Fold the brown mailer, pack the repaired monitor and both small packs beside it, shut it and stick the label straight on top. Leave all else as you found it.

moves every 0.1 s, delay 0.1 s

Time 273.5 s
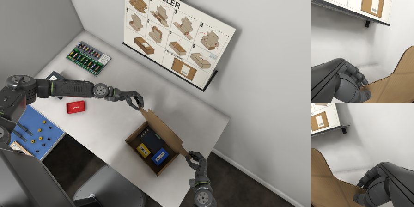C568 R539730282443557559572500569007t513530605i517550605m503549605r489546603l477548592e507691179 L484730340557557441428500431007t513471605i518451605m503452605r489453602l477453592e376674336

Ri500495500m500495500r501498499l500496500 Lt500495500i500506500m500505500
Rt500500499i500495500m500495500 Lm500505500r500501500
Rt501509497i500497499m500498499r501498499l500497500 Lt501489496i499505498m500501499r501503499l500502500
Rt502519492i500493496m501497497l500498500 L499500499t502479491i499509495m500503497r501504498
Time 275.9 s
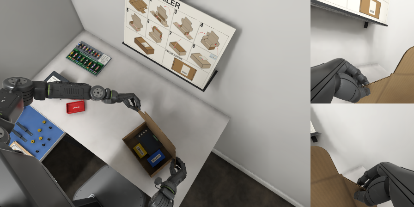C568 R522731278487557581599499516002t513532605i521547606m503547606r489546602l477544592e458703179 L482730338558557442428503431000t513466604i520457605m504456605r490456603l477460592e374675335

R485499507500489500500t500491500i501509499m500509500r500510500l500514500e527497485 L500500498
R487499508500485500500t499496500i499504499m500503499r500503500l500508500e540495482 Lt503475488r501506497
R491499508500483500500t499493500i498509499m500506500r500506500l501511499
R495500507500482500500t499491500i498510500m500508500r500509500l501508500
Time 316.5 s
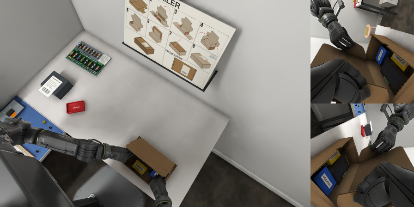C568 R509739259541577549429493570000t513528604i517537604m506538603r489540602l476541591e535654177 L472739291541577549418508556000t513470603i518460604m503459604r490459603l476458592e364695302

R496520518515506487500 L502522527515505487500
R496521519516506487500 L502524528515506486500
R497522519517506486500 L503525527516506485500
R497524517517505486500e482538524 L502526524516505485500
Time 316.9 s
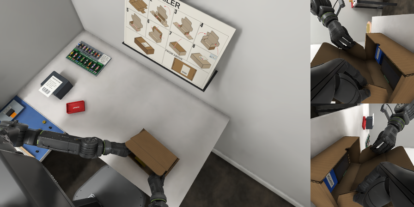C568 R509745266554562557432491573000t513528604i517537604m506538603r489539602l476541591e531666183 L474744299554561558422510562000t513470603i518460604m503459604r490459603l476458592e362696297

R497524514516504485500e481537524 L501527520515504485500
R496523510515503486500 L498527514514503487500
R496518506512502489500 L496523508511502490500
R497510503i497482489m498493495r502495498l501500500
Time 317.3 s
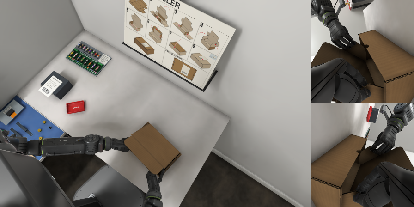C568 R509752270565541564434489574000t514528604i517537604m506538603r489539602l476541591e525677190 L475751306566541563428511568000t513470603i518460604m503459604r490459603l476458592e366701280

R498504501503501497500 L497508501503500497500t504474487i498514492r501505497l501502500
hold
Rt504530485m499494496r501496498
hold
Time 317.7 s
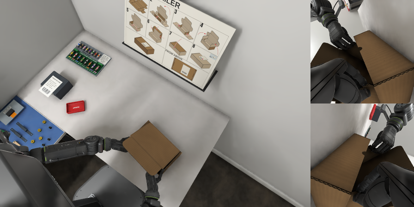C568 R508754271567536565434489574000t514527604i518537604m505538603r490539602l477541591e523679191 L475754306568536564429511569000t513470603i518460604m503459604r490459602l476458592e368702276

Rm499495497 Lt503480492i499511494m501505498r500503498
Rm500497498 Lt501493498i499504498m500502499r500501500l500501500
Ri497482489m500498499l501499500 Lt500501500i501500500m500499500r500499500l500499500
Rm501500500l500499500 Lt500501500i501499500r500499500l500498500
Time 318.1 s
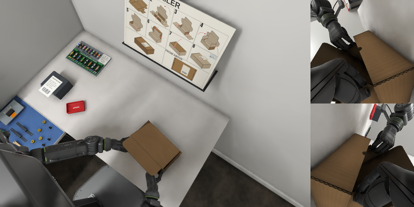C568 R508754271567536565434489575000t514528604i518537604m503539603r489539602l477541591e523679191 L475754306568536565428511569000t512471604i516460604m504459604r490458603l475458593e368702276

Rm501498499 Lt501501500i501498500m500498500r500498500l500497500
Lt501501499i500497500m500497500r500498500l501498500
Rt504529486i497481488m500496498 Lt501504500i501491501m500492501r501493500l501494499
Lt501506500i500489501m500490501r501491499l501490499
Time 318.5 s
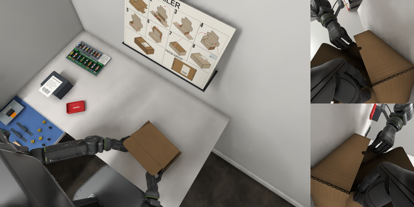C568 R508754271567536565434489575000t514528604i517537604m504539603r489539602l477541592e523679191 L475754307567536565428511569004t512474603i518458604m503456604r490456603l476455593e368702276

Lt501506501i500490501m500491501r500493499
Rm501498499l501499500 Lt500503501r499493500l500493500
Lt500499501i500497501l500496500
Lt499497500m500499500
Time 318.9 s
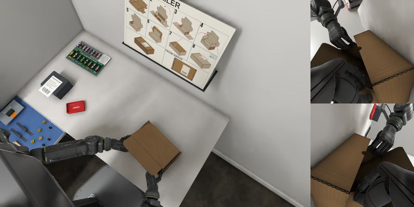C568 R508754271567536565434489575000t514528604i517537604m503539603r489539602l477540592e523679191 L475754307567536564428511569020t513480604i518447605m503446605r490447602l476445592e368702276

Rm500496498r501497499l501499499 L497499498r500499500
L488492490501499499500t500498500
L477486484501498498500
Rt503529486i497480488m501498499 L466486497
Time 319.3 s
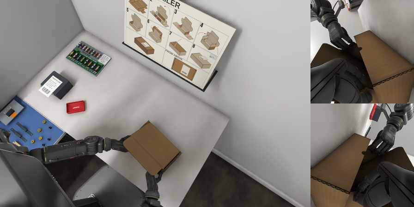C568 R508754271567536565434489575000t514528604i517537604m503539603r490539602l478540591e523679191 L473753305567536565428511568018t513477604i518446606m503446605r490445602l476443592e365701273

L459490516501499499500
L455495534
Rm500496498l501500500 L455493542499499501500t500502500i500497500m500497500r500498500l500497500
L464477539494499508500t500508500i500492500m500491500r500492500l500492500
